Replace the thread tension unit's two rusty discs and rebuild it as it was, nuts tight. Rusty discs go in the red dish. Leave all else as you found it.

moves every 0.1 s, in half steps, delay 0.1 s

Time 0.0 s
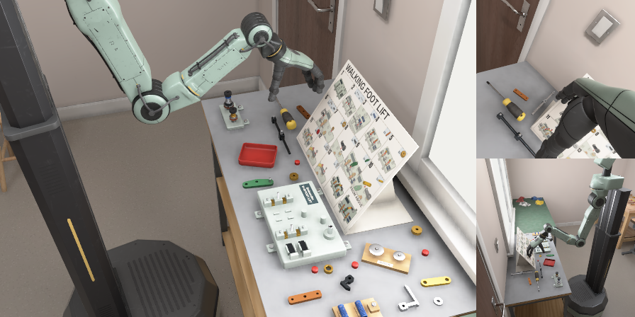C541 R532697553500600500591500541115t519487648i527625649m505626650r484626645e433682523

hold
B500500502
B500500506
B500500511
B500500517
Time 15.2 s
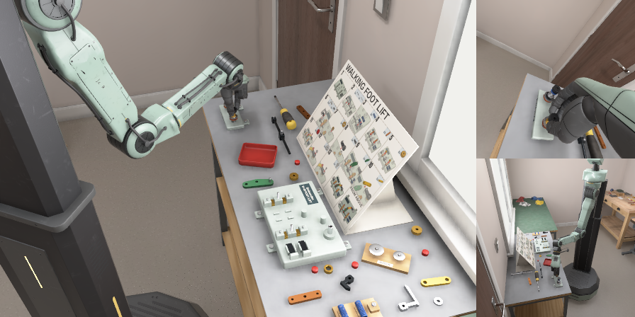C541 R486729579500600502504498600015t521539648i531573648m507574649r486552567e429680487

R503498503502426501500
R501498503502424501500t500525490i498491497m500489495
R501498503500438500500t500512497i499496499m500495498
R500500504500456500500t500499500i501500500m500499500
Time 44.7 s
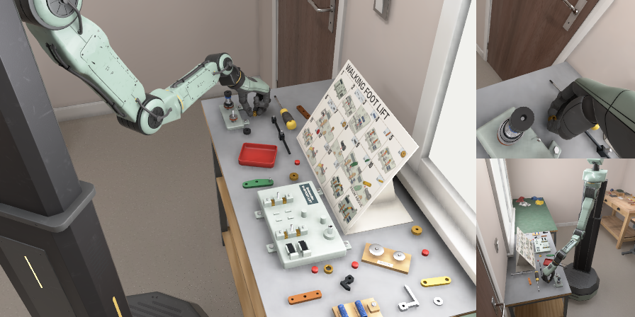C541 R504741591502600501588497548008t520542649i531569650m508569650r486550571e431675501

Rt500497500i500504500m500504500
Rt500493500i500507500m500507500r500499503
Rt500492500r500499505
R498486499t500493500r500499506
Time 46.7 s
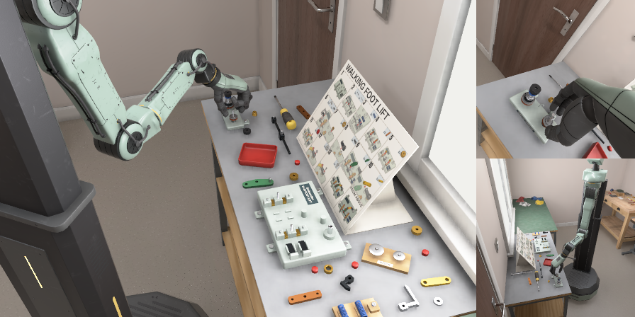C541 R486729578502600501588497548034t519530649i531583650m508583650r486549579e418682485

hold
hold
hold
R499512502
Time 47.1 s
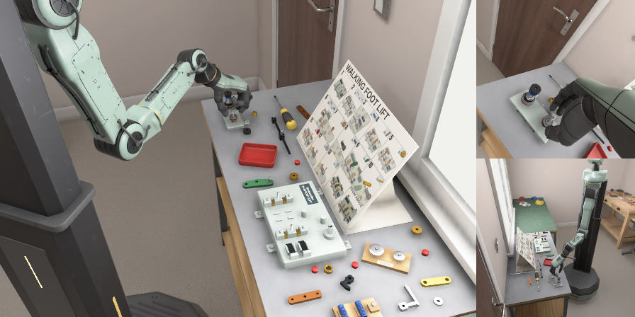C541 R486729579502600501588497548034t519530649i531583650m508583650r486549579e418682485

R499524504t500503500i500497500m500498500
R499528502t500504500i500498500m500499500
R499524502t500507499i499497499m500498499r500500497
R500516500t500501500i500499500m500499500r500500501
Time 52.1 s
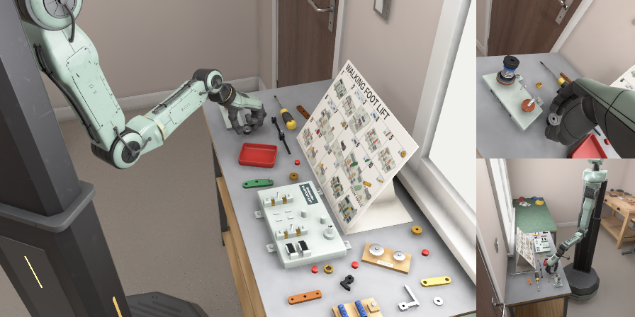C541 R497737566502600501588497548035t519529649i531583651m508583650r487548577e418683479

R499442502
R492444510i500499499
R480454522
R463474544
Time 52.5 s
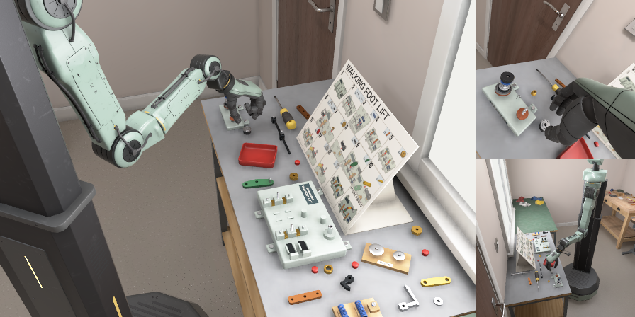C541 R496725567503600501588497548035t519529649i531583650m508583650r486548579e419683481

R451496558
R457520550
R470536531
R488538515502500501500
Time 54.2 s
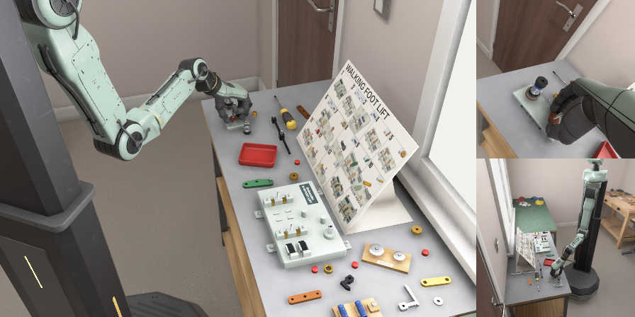C541 R486737579502600501588497548027t520534648i531580650m508581650r487548579e418683485

Rt500502500i500497500m500497500
Rt500503500i500496500m500495500
Ri500496500m500494499
Rt500503500i500496500m500495500
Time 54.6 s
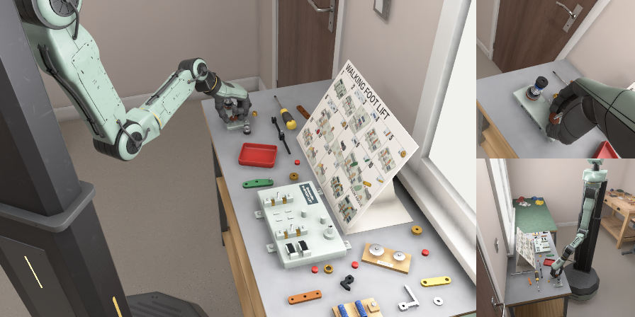C541 R486737579502600502588497548023t520535648i531577650m508577650r487548579e418683485

Rt499498500i500496500m500500499
Ri500496500m500501500
R500500500t500503499i500500499m500497499
Rt500506499i500499499r500500497
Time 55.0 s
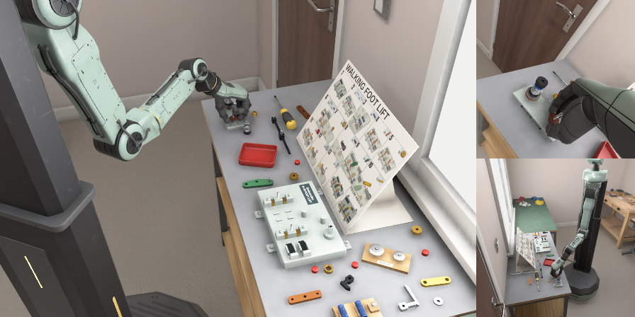C541 R486737579502600502588497548023t519534649i531574650m508577650r487548579e418683485

Rt500505499i500500499r500500496
hold
Rr500501497
Rt500503500i499498500
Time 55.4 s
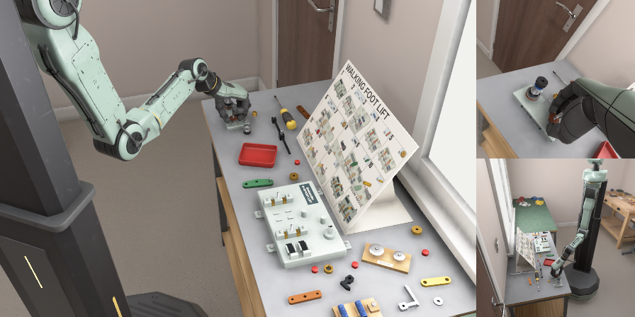C541 R486737579502600502588497548021t520536648i531575649m509576650r487548576e418683485

Rr500501498
R500490500
R500472500
R500454500
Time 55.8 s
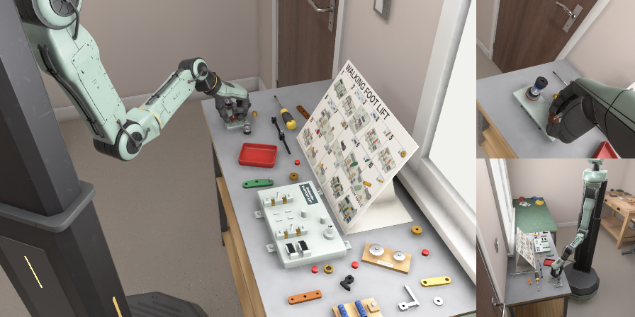C541 R486735579502600502588497548021t520535649i530575650m509576650r487550573e418683485

R501440498t500504499r500500499
R504444484499496502500
R510460463499488502500
R517480436500480500500m499497499
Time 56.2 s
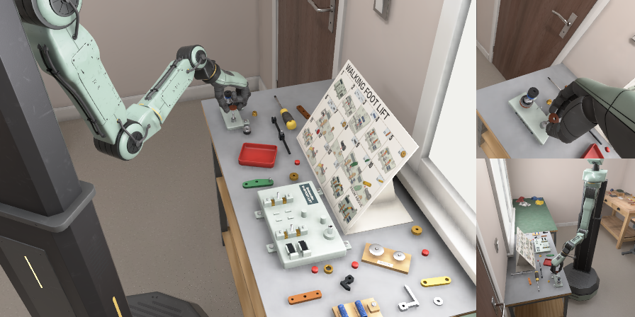C541 R486724577502600502586498550021t520535649i530575650m509576650r487550573e418683483

R523494410500472500500t500505499r500500499
R527500399500468500500
R528502397500468500500
R527502399498468499500
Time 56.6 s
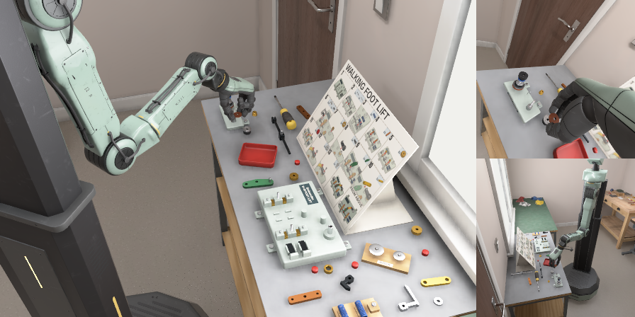C541 R491722557501600502574497567021t520536649i530575650m508576650r487550572e413685470

R526504401498468499500
R521510414498472499500
R516524438498480499500
R510536463497488501500
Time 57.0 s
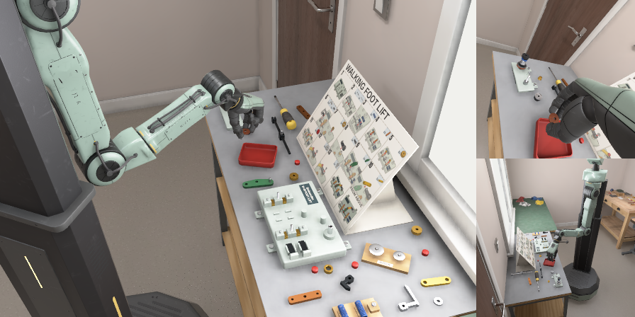C541 R497724538502600503557497582021t520536649i530575650m508576650r487550572e409685466

R503538486
R501528498
R500514500
hold
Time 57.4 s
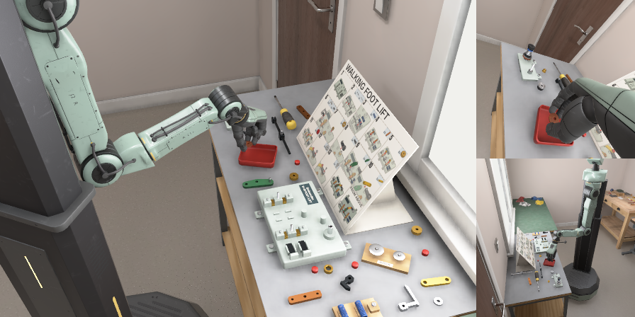C541 R497731534501600502554498584021t520536649i530575650m508576650r487550572e409685466

hold
Rt499504499
hold
hold
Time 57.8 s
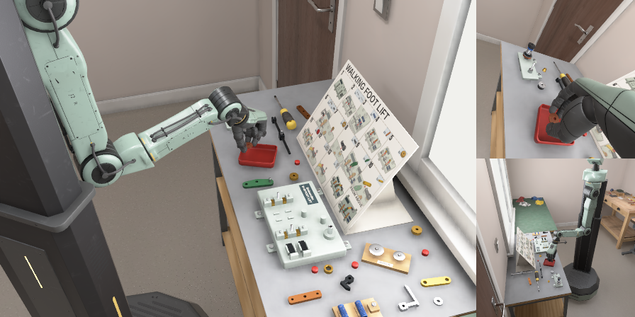C541 R497731534501600502554498584021t519536649i530575650m508576650r487550572e409685466

R500500500
R500502500
R500510500
R502520501501500498500
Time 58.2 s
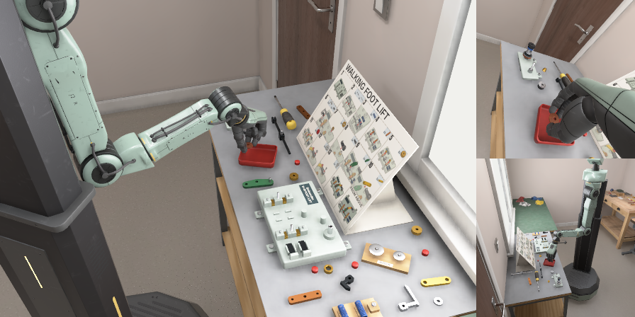C541 R497732534501600502554498584021t519536649i530575650m508576650r487550572e409685466

R502528501
R500532500i500499500
R500528500t500501500m500499500
R500522500t500499500i500501500m500501500
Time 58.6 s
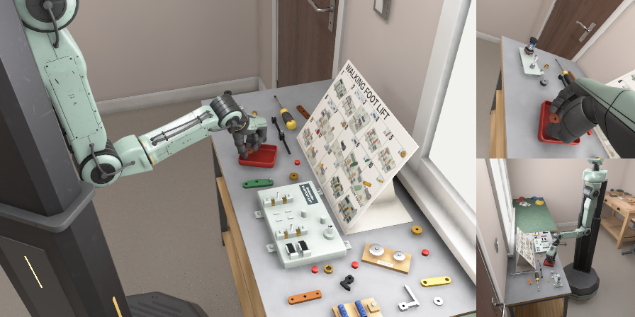C541 R498738534502600502554497584021t519535649i530575650m508576650r487550572e408685466

R500512500
Rt500499500i500501500m500501500
Rt500499500i500502500m500501500
Rt500497500i500503500m500503500
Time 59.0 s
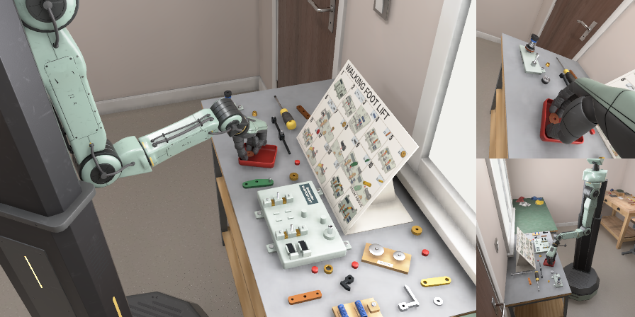C541 R498740534502600502554497584023t519534649i530576650m508577650r487550572e408685465

Rt500496500
Rt500496500
R500498500t500496500
R500484500
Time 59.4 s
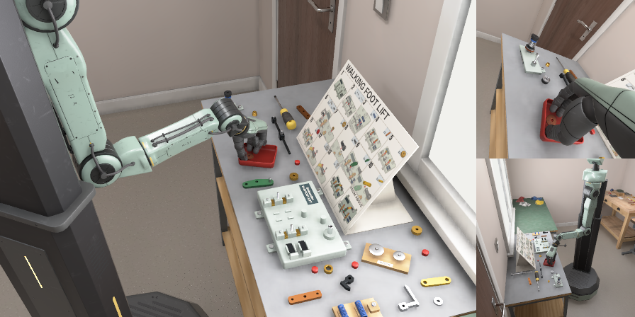C541 R498739534502600502554497584030t519531649i530579650m508580650r487550572e408685465

R500464500t501500500m500501500r500500502
R500448500t501502500i500501500r500499505
R500438500r500499506
R501434498r500499505
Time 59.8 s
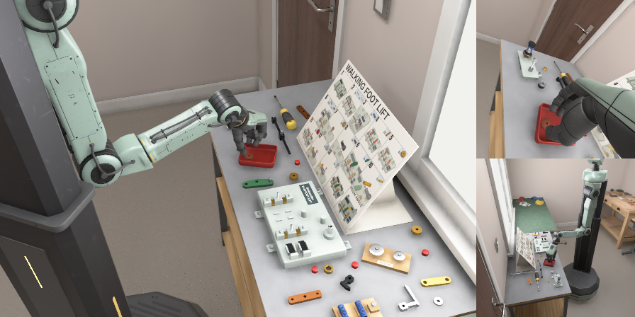C541 R498729534502600502554497584030t519531649i530580650m508581650r487549576e409685466

R504434495t500501500r500500503
R508440484r500500502
R513450468t500499500i500502500m500501499
R521466448499506502500t500498500i500503500m500502499
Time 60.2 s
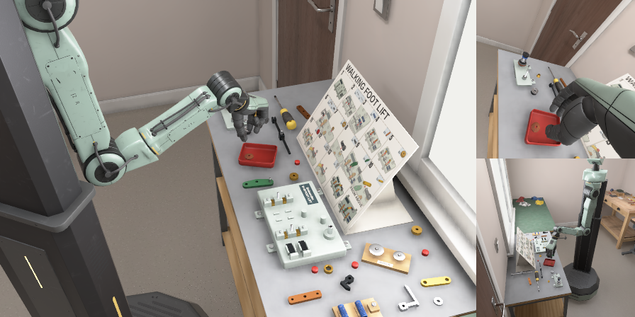C541 R499716531502600502554497584030t519532649i530580650m508581650r487549579e411685467

R529482432499514502500
R535494417500518500500
R539500406500518500500
R541500402500516500500
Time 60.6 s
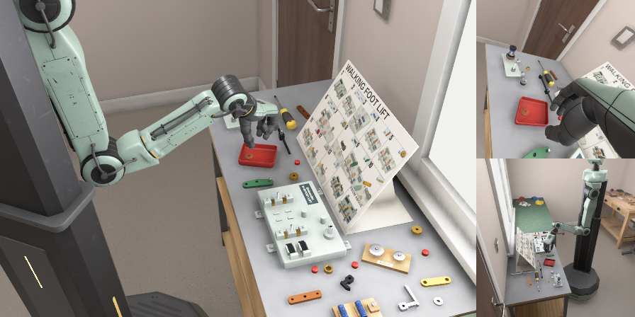C541 R506714513502600503564497577034t519530649i530583650m508583649r487549579e411685466

R541502402498516499500
R541502402497516501500
R542502400497516501500
R543500401498518499500
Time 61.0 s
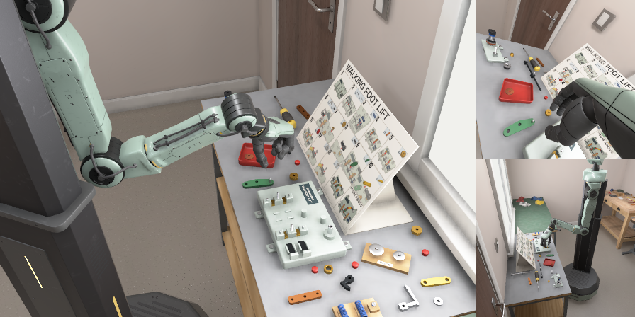C541 R515714491502600503573497569034t519530649i530583650m508583649r487548579e414685465

R542502400498518499500
R542500400498516499500
R541500402497516501500
R545500402497520501500
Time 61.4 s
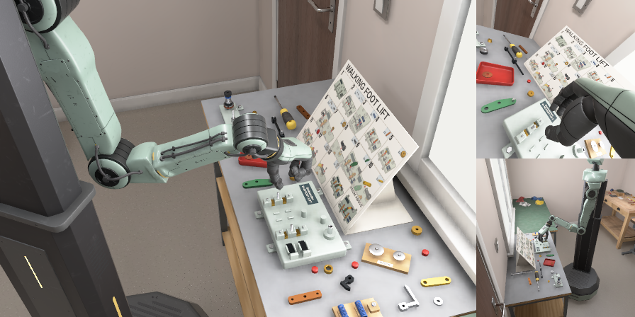C541 R524714470502600503581497559034t519530649i530583650m508583649r487548579e422684462

R548502405498522499500
R557500411498522499500
R567500419498520499500
R578500428498516499500
